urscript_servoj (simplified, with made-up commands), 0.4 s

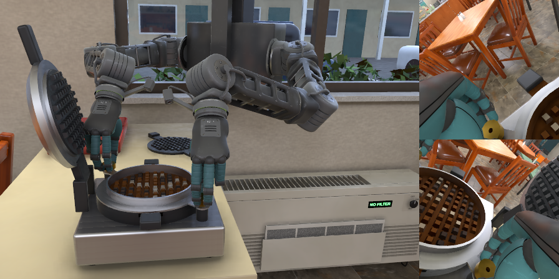R joints 87 13 -84 66 63 -63 38, 695 14 966, 0 -1 -100, 94 33 0, 21, tips 16 28 124, 24 65 125, 6 64 125, -10 41 58. L joints 69 25 -48 66 27 -87 52, 740 270 968, 0 0 -100, -87 -49 0, 21, tips 15 -28 124, 24 -65 125, 6 -65 125, -10 -41 58. Torso joints 282. Base. Camera 1285 557 1261, -85 -43 -29, -45 89 2
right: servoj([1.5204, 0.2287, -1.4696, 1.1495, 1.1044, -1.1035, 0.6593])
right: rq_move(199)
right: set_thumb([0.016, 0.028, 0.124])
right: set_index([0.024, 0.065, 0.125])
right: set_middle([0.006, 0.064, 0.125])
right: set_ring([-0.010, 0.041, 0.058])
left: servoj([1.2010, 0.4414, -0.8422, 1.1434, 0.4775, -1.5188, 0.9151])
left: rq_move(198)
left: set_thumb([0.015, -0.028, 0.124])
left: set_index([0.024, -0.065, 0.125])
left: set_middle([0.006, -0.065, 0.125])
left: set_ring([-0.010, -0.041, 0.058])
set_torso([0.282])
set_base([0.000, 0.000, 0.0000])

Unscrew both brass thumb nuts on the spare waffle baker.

right: servoj([1.4637, 0.2065, -1.3306, 0.9454, 1.5231, -1.0509, -0.2813])
right: rq_move(238)
right: set_thumb([0.017, 0.051, 0.117])
right: set_index([0.023, 0.054, 0.122])
right: set_middle([0.006, 0.054, 0.121])
right: set_ring([-0.010, 0.042, 0.056])
left: servoj([1.3158, 0.2178, -0.8632, 0.7947, 0.2598, -1.7549, 1.3870])
left: rq_move(237)
left: set_thumb([0.017, -0.050, 0.117])
left: set_index([0.022, -0.055, 0.122])
left: set_middle([0.005, -0.056, 0.121])
left: set_ring([-0.010, -0.042, 0.057])
set_base([0.000, 0.000, 0.0004])
